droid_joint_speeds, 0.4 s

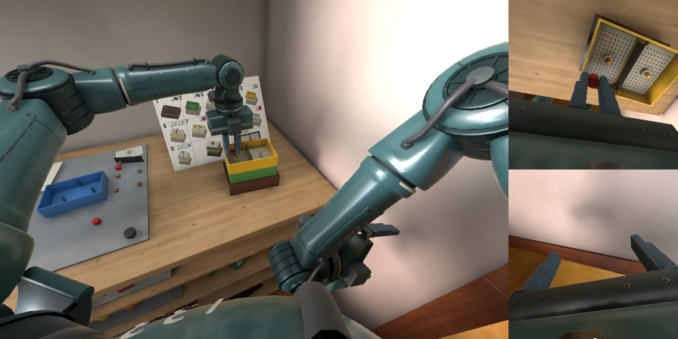R joints 109 -13 -139 118 -92 106 -101, 352 -170 93, 48 -82 -33, 38 -15 91, 110. L joints 98 36 -97 81 97 -89 82, 534 202 150, -1 1 -100, 60 -80 -1, 17. Torso joints 353. Base. Camera 110 22 488, 72 19 -67, 26 -97 0

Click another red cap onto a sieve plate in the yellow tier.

[0.00, 0.00, 0.00, 0.00, 0.00, 0.00, 0.00, 0.00, -0.11, -0.72, 0.07, -1.00, 0.01, -0.05, -0.49, 1.00, -0.001, 0.000, 0.000, 0.000]
